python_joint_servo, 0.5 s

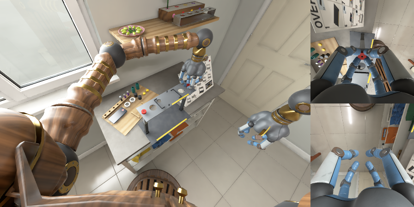R joints 91 84 -90 139 86 -94 47, 426 -410 249, 0 0 -100, 100 2 0, 38, tips 0 -29 179, 28 0 179, 0 29 178, -28 0 179. L joints 12 89 -85 85 88 -95 171, 696 -87 298, 0 0 -100, 15 -99 0, 21, tips 0 19 177, 20 0 177, -1 -21 178, -21 0 178. Torso joints 432. Base. Camera 111 12 810, 60 13 -79, 21 -98 0
right.servo_j([1.586, 1.468, -1.569, 2.431, 1.499, -1.648, 0.822])
right.gripper.move(0.038)
right.move_thumb(0.000, -0.029, 0.179)
right.move_index(0.028, 0.000, 0.179)
right.move_middle(0.000, 0.029, 0.178)
right.move_ring(-0.028, 0.000, 0.179)
left.servo_j([0.212, 1.557, -1.479, 1.477, 1.544, -1.660, 2.983])
left.gripper.move(0.021)
left.move_thumb(0.000, 0.019, 0.177)
left.move_index(0.020, 0.000, 0.177)
left.move_middle(-0.001, -0.021, 0.178)
left.move_ring(-0.021, 0.000, 0.178)
torso.move(0.432)
base.move(0.000, 0.000, 0.000)

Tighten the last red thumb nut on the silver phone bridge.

right.servo_j([1.584, 1.468, -1.570, 2.428, 1.498, -1.648, 0.821])
right.move_index(0.029, 0.000, 0.178)
right.move_middle(0.000, 0.028, 0.178)
right.move_ring(-0.028, 0.000, 0.178)
left.servo_j([0.211, 1.544, -1.483, 1.474, 1.532, -1.655, 2.893])
left.gripper.move(0.005)
left.move_thumb(0.000, 0.006, 0.170)
left.move_index(0.002, 0.001, 0.167)
left.move_middle(0.000, -0.001, 0.167)
left.move_ring(0.000, 0.000, 0.166)
